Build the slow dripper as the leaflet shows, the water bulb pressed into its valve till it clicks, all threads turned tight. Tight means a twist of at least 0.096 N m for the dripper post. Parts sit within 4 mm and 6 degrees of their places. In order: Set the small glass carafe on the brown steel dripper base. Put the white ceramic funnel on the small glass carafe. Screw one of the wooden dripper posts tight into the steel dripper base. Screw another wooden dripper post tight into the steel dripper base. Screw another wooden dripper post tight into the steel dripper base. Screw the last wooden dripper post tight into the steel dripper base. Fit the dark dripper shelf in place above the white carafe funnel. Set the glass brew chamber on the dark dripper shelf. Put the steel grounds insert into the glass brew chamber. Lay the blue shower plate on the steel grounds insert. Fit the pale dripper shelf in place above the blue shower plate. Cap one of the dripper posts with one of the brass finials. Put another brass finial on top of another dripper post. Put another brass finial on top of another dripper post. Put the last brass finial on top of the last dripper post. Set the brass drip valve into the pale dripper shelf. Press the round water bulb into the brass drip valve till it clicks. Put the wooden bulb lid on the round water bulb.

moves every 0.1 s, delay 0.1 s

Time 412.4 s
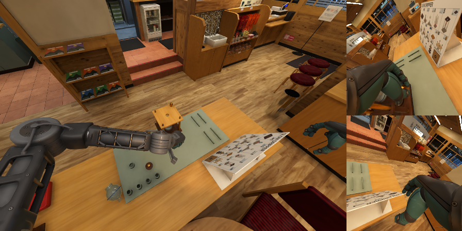C552 R633601297500600501532499595062t515508625i523585626m506585626r490541566e637572186 L506649317494600507429500430008t515467624i523448625m506441626r490457556e403580289 E513552

Re499500500 L503451524t499494498e502475501
L503453529500501500500t499493498i500501500e503475501
L504456532
L506465538
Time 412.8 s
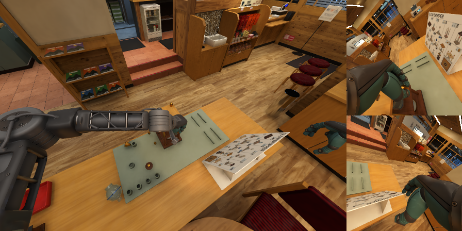C552 R633601297500600501532499595062t515508625i523585626m506585626r490541566e637572186 L508629327494600507428501431008t515468624i524447624m506441625r490457556e403569289 E513552

L507473543500501500500
L506485542
L504495536t499492498m500506497e516497505
L503507523t499490497m500507497e512502504
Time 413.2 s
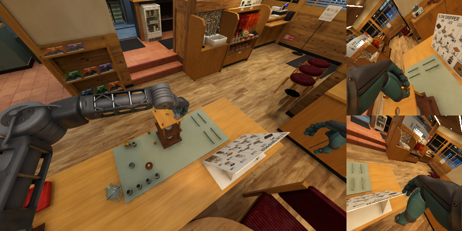C552 R633600298500600501532499595062t515508625i523585626m506585626r490541566e637572186 L510618344494600507427500432008t515468624i524448625m506441625r490457556e409566291 E513552

L502513511t499492498
L500512503t499493498m500506497
L500504501i499500500
hold
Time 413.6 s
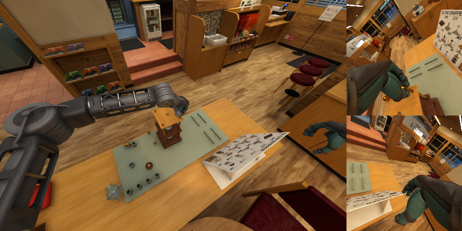C552 R633601297500600501532499595062t515508625i523585626m506585626r490541566e637572186 L511623349494600507427501432008t515467624i524448625m507441625r490457556e413568293 E513552

hold
hold
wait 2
L500501499
L501503499
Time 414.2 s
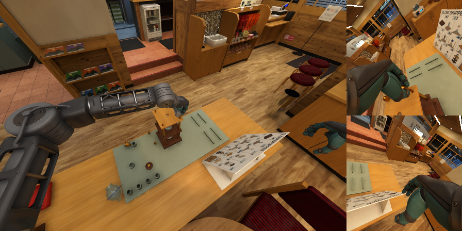C552 R633601297500600501532499595062t515508625i523585626m506585626r490541566e637572186 L511623349494600507427501432009t515467624i523447625m507441625r490457556e413568293 E513552

L502504499
L502505499
L502505499
L501506499
